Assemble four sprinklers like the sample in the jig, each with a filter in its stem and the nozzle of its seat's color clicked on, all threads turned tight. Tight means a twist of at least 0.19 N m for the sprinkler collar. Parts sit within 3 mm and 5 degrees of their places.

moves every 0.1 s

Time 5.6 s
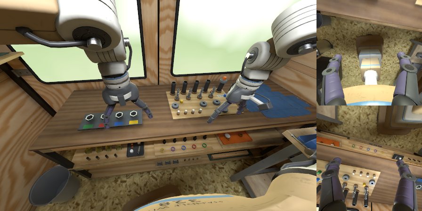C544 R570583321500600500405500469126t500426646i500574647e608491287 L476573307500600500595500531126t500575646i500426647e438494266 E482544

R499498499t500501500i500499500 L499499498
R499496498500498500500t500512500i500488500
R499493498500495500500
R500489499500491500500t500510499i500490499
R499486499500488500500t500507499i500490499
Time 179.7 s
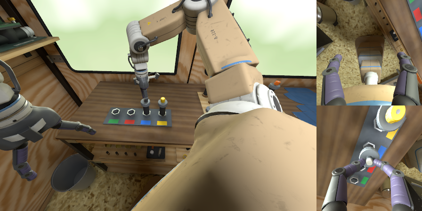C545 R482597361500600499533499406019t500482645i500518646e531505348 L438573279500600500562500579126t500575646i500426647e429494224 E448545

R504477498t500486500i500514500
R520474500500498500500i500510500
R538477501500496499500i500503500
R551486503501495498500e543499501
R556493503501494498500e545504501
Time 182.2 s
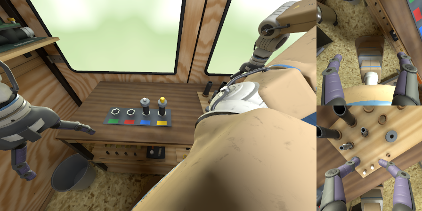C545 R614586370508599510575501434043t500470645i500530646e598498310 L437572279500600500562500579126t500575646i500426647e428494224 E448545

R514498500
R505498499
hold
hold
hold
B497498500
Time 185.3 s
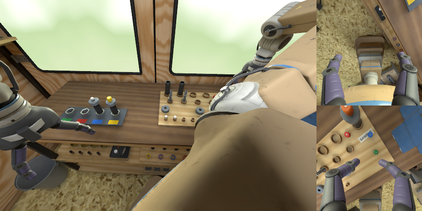C545 R616586371509599511575500434043t500470645i500530646e598499310 L437572279500600500562500579126t500575646i500426647e428494224 E448545

R504506503
R509516509
R514527516
R517534520
R519539522
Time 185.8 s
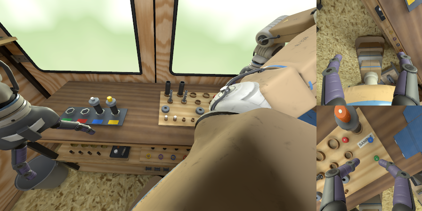C545 R621596377509599510575500434043t500470645i500530646e599506319 L437572279500600500562500579126t500575646i500426647e428494224 E448545

R519540521500499499500
R516540518
R512540513
R507534507
R503523502
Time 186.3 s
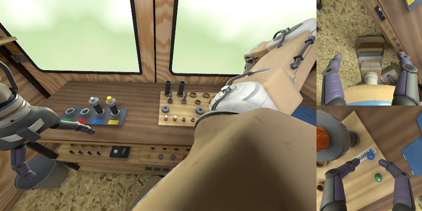C545 R628617385509599510576500435043t500470645i500530646e597523332 L437572279500600500562500579126t500575646i500426647e427494224 E448545

R501511500
hold
hold
hold
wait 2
R501498498
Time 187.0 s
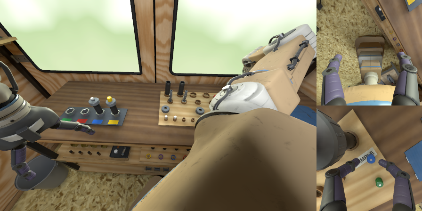C545 R629620386510599510576500435043t500470645i500530646e597525332 L437572279500600500562500579126t500575646i500426647e428494224 E448545

hold
hold
hold
R500507496t500504500i500496500
R501515494501500500500
R501519494i500496500
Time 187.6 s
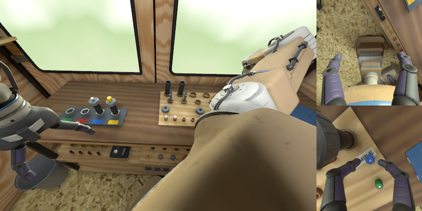C545 R629624385509599511576500435038t500473645i500527646e597527332 L437572279500600500562500579126t500575646i500426647e428494224 E448545

R500515497
R500509498t500504499i500493498
Rt500501500i500498500
Rt500504500i500493499
Rt500500501i500500501
Rt500503501i500497501
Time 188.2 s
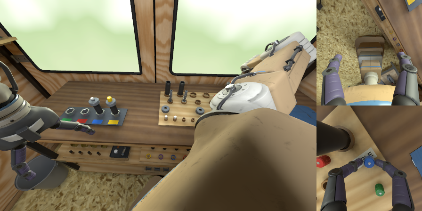C545 R629628384509599511576500435027t500477646i500521646e598530332 L437572279500600500562500579126t500575646i500426647e428494224 E448545

Rt500503501i500498501
Rt500504500i500496500
Rt500505500i500495500
Rt500505500
Rt500505498i500493498
Rt500514493i500478490
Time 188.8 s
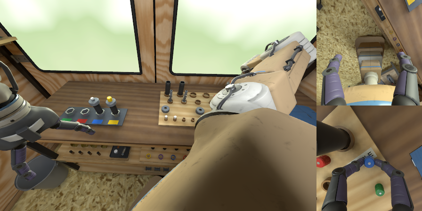C545 R630628384510599511576500435019t500482646i500518647e598529332 L437572279500600500562500579126t500575646i500426647e428494224 E448545

Rt500523488i500466481
R499497499t500525488i500463479
R497488498
R493478497500498500500
R479472494500495501500e505480487
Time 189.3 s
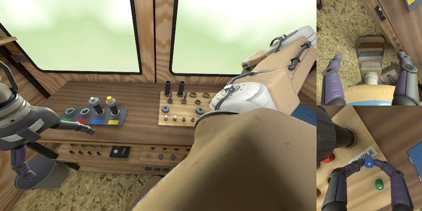C545 R628623384510599511577500436017t500483645i500516646e598526331 L437572279500600500562500579126t500575646i500426647e428494224 E448545

R463473491500491501500
R453476488500488500500
R449479487499487500500
R447481488499487501500
R447483488499487501500
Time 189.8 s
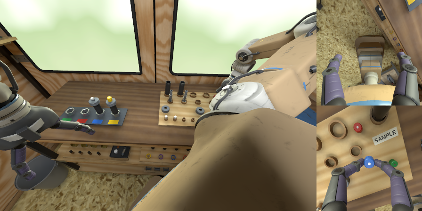C545 R603612379507599513589500454017t500483645i500516646e600513323 L437572279500600500562500579126t500575646i500426647e428494224 E448545

R447483487500487501500
R447482487500487501500
R448482488499487501500e496495502
R447482488499487501500
R448483488499487501500
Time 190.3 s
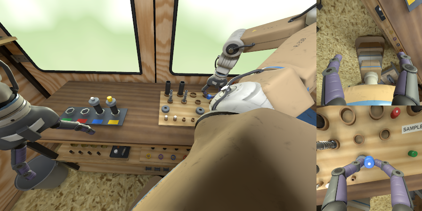C545 R576603373504599515597500476017t500483645i500516646e598508321 L438572279500600500562500579126t500575646i500426647e428494224 E448545

R447483487499487501500
R448483488499488501500
R447482488499487501500
R449482488500487501500e482497519
R449482488500488501500e476491519
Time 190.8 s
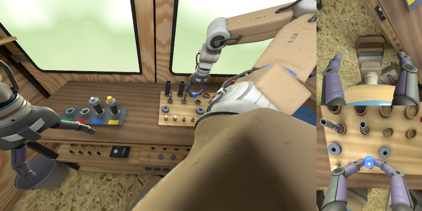C545 R549595367501599515600500498017t500483645i500516646e592506328 L438572279500600500562500579126t500575646i500426647e428494224 E448545

R448482487499487500500e471490521
R448483488499487500500e470490520
R448482489500487501500e466485515
R449482488500488501500
R450482488499488501500
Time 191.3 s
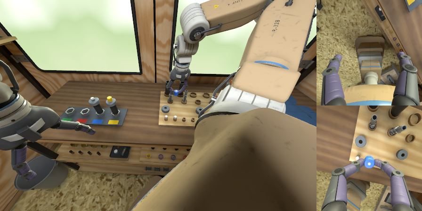C545 R523586362499599514598498520017t500483645i500516646e574498337 L438572279500600500562500579126t500575646i500426647e428494224 E448545

R452483489499488501500e463484505
R461486491500490502500e470489503
R472490493500493502500e479492501
R486493496500496501500e489496501
Re496500501
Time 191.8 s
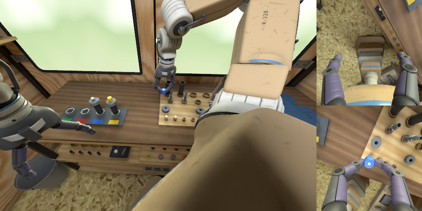C545 R508582359496599514594499533017t500483645i500516646e561492338 L438572279500600500562500579126t500575646i500426647e429494224 E448545

hold
R500498499500500501500
hold
B503502500
B508506500
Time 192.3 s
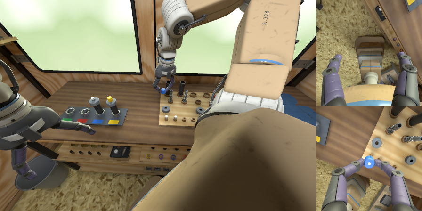C545 R507581359495599513594500533017t500483645i500516646e561492337 L438572279500600500562500579126t500575646i500426647e428494224 E448545

R499499498 B515512500
B521517500
B527521499
B533524499
B538528500
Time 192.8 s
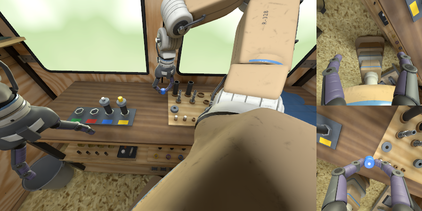C545 R507582359495599513594500533017t500483645i500516646e562492338 L437572279500600500562500579126t500575646i500426647e430494224 E448545

B541531500
B545535500
B548537500
B548537500
B550539499
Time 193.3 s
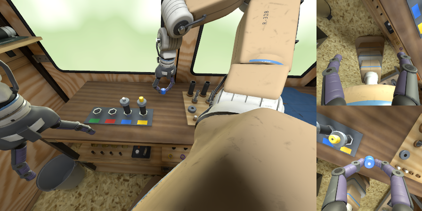C545 R507582359495599513594500533017t500483645i500516646e564492338 L438572279500600500562500579126t500575646i500426647e432494224 E448545

B550539499
B549537500
B548536500
B544533500
B540531500
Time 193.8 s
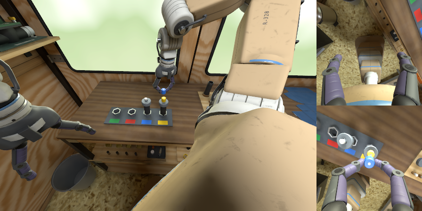C545 R508582359495599513594500533017t500483645i500516646e564492337 L438572279500600500562500579126t500575646i500426647e432494224 E448545

B537528500
B531524500
B526520500
Ri500464479 B520516500
B514511500
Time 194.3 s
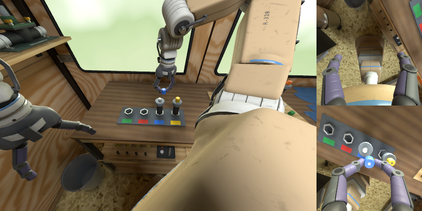C545 R508582359495599513594500533017t500483645i500516646e563492337 L439572279500600500562500579126t500575646i500426647e430494224 E448545

B508505500
hold
hold
hold
hold
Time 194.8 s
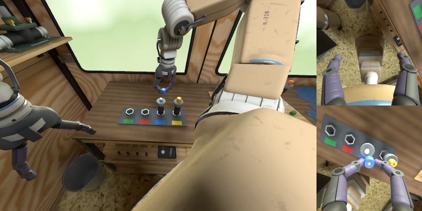C545 R508582359495599513594500533017t500483645i500516646e561492337 L438572279500600500562500579126t500575646i500426647e428494224 E448545

hold
hold
hold
R497502499
R493505500
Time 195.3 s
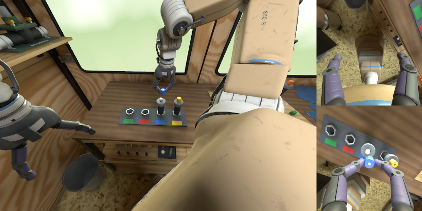C545 R507583359495599513594500533017t500483645i500516646e560492338 L438572279500600500562500579126t500575646i500426647e428494224 E448545

R494507500
R497507500
hold
hold
R500498498
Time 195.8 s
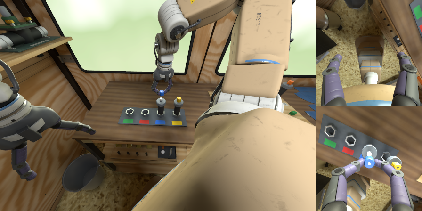C545 R506585359495599513594500533017t500483645i500516646e558493339 L438572279500600500562500579126t500575646i500426647e429494224 E448545

hold
hold
hold
R500507501
R500516503500500499500
R500520503
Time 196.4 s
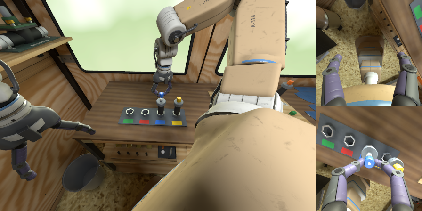C545 R505590360496599513594499533017t500483645i500516646e556494341 L438572279500600500562500579126t500575646i500426647e429494224 E448545

R499517502501500499500
R500513500
R501510498
R501509498
R501508499
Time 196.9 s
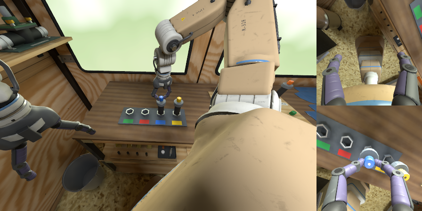C545 R505596361497599514594498533017t500483645i500516645e553497344 L438572279500600500562500579126t500575646i500426647e429494224 E448545

R501509499
R501510499
R501509498
R501504499
R501496499
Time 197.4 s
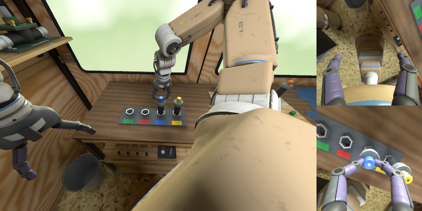C545 R505598361496599514594499533016t500483645i500516645e553499345 L438572280500600500562500579126t500575646i500426647e429494225 E448545

R501488499
R500482498
R499480497
R500486498t500525488i500465481
hold
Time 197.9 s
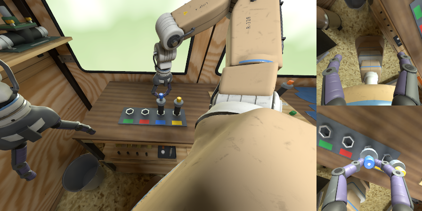C545 R505592361497599514594498533017t500483645i500516645e555495342 L438572279500600500562500579126t500575646i500426647e429494224 E448545

R500498499
hold
L500499498
hold
hold
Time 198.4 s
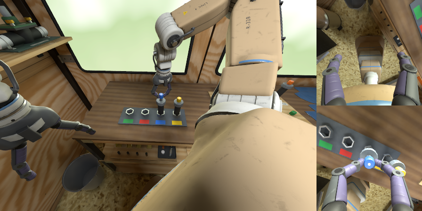C545 R505592361497599514594498533017t500483645i500516646e554495342 L438572279500600500562500579126t500575646i500426647e429494224 E448545

hold
hold
hold
hold
hold
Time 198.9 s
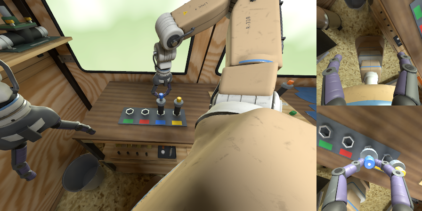C545 R505592361497599514594498533017t500483645i500516646e554495342 L438572279500600500562500579126t500575646i500426647e429494224 E448545

hold
hold
hold
R501504499
R501510499500500501500
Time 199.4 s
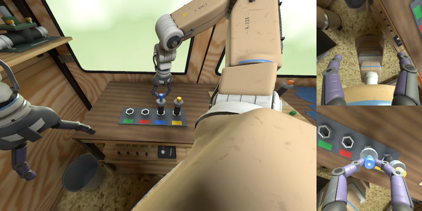C545 R505594361497599514594498533017t500483645i500516646e554496342 L438572279500600500562500579126t500575646i500426647e429494224 E448545

R501511499
R501508498
R500504498500500500500
R500500498
hold
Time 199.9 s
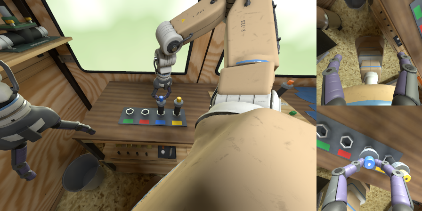C545 R505597361496599513594499533017t500483645i500516646e554498344 L438572279500600500562500579126t500575646i500426647e429494224 E448545

hold
Ri500464479
Rt500519492i500472486
Rt500507498i500490497
Rt500499500i500501500
Rt500497500i500503500
Rt500495500i500504500
Rt500494500i500506500
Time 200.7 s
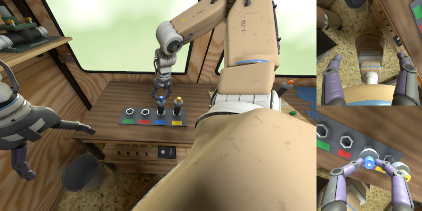C545 R505597361496599513594499533025t500478646i500520646e554498344 L438572279500600500562500579126t500575646i500426647e429494224 E448545

hold
Rt500498500
hold
hold
R500498499499500500500
R500497499497500499500
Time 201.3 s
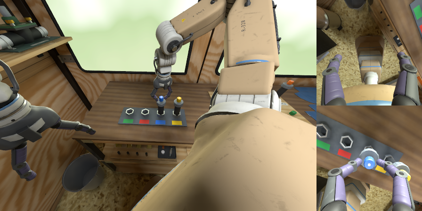C545 R505597361496599512594499533033t500475646i500525646e554498344 L438572279500600500562500579126t500575646i500426647e429494224 E448545

R500497499496500499500
R500497499496500499500
R500497499496500499500
R500497499496500499500
R500497499496500499500
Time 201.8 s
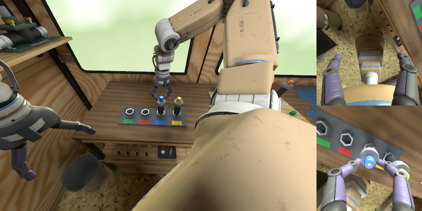C545 R505596361498600505594500533033t500475646i500525646e553498344 L438572279500600500562500579126t500575646i500426647e429494224 E448545

R500497499497500499500
R500497499497500499500
R500497499497500499500
hold
hold
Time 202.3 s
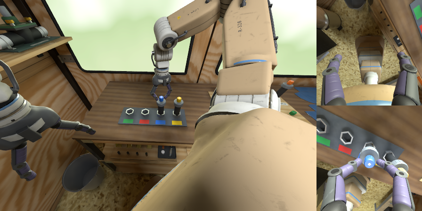C545 R505596361500600500594500533033t500475646i500525646e552498345 L438572279500600500562500579126t500575646i500426647e429494224 E448545

Rt500504500i500496500
hold
Rt500504500i500496500
Rt500504500i500496500
Rt500504500i500496500
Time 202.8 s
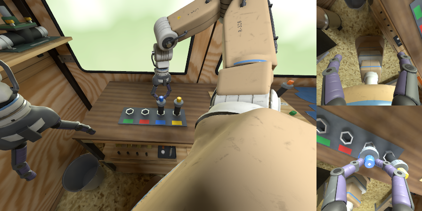C545 R505596361500600500594500533023t500481646i500520646e552498345 L438572279500600500562500579126t500575646i500426647e429494224 E448545

Rt500504500i500496500
Rt500501500i500499500
Rt500509496i500485494
Rt500519491i500471486
Rt500525487i500463479
R501499499
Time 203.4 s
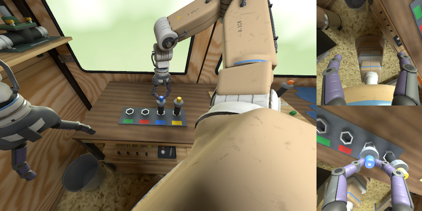C545 R505596361500600500594500533017t500483645i500517646e552498345 L438572279500600500562500579126t500575646i500426647e429494224 E448545

R501502499t500524488
R501505499
R501508499
R502509499
R502508499
